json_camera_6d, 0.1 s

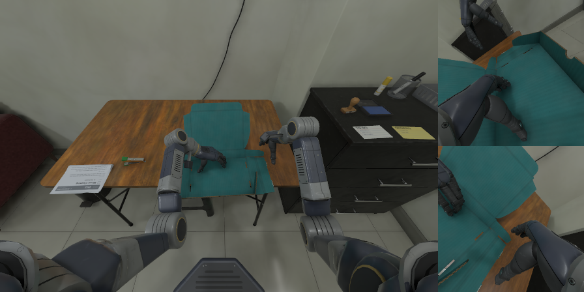R 211 26 696, 1 74 68, -23 -66 72, 96, tips 15 -12 123, 21 104 125, 4 106 125, -13 107 121, -28 105 102. L -33 104 747, 6 69 73, -97 21 -11, 96, tips 15 15 121, 21 -105 124, 4 -107 125, -13 -107 121, -28 -105 102. Base. Head 0 48. Camera 639, 0 -67 -74
{"right": {"position": [0.211, 0.026, 0.696], "rotation": [-0.974, 0.163, -0.159, -0.227, -0.658, 0.718], "gripper": 0.096, "thumb": [0.015, -0.012, 0.123], "index": [0.021, 0.104, 0.125], "middle": [0.004, 0.106, 0.125], "ring": [-0.013, 0.107, 0.121], "little": [-0.028, 0.105, 0.102]}, "left": {"position": [-0.033, 0.104, 0.747], "rotation": [0.229, 0.698, -0.679, -0.972, 0.208, -0.113], "gripper": 0.096, "thumb": [0.015, 0.015, 0.121], "index": [0.021, -0.105, 0.124], "middle": [0.004, -0.107, 0.125], "ring": [-0.013, -0.107, 0.121], "little": [-0.028, -0.105, 0.102]}, "base": [0.000, 0.000, 0.000], "head": [0.001, 0.838]}

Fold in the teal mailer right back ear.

{"right": {"position": [0.212, 0.005, 0.712], "rotation": [-0.974, 0.166, -0.154, -0.220, -0.529, 0.819], "gripper": 0.096, "thumb": [0.016, -0.012, 0.124], "index": [0.021, 0.106, 0.125], "middle": [0.004, 0.106, 0.125], "ring": [-0.013, 0.107, 0.121], "little": [-0.028, 0.104, 0.103]}, "left": {"position": [-0.035, 0.113, 0.755], "rotation": [0.227, 0.689, -0.688, -0.973, 0.193, -0.127], "gripper": 0.096, "thumb": [0.011, 0.017, 0.120], "index": [0.021, -0.105, 0.124], "middle": [0.002, -0.107, 0.126], "ring": [-0.013, -0.107, 0.121], "little": [-0.028, -0.105, 0.102]}, "base": [0.000, 0.000, 0.000], "head": [-0.002, 0.839]}
